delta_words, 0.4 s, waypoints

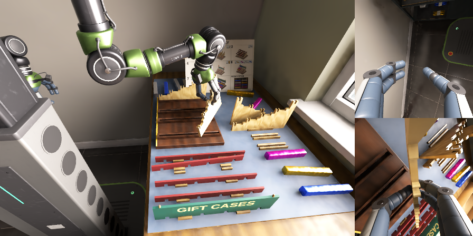R 144 379 574, 38 90 -20, 79 -43 -44, 2, tips 0 -9 144, 12 10 146, -12 10 146. L -589 412 652, 7 90 43, 11 42 -90, 36, tips 0 27 146, 12 -26 147, -12 -26 147. Base. Camera 523, 0 64 77, 100 -1 0

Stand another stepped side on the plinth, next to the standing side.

R left 36 up 6 away 38 tipaway 5 cw 28 tipleft 7 close 2t500529481i500472484m500472484 L right 0 open 1t500500500i500500500m500500500
